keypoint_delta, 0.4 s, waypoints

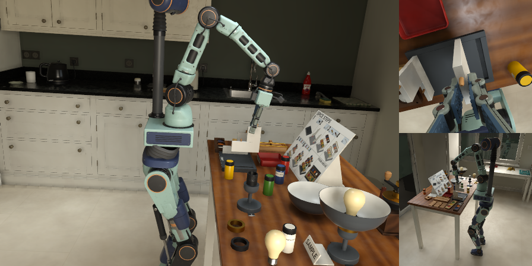R 271 431 1553, -20 98 0, 1 0 -100, 11. Base. Camera 624, 2 29 96, 100 -6 0

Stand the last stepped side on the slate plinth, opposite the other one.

R476545469499499487499499509
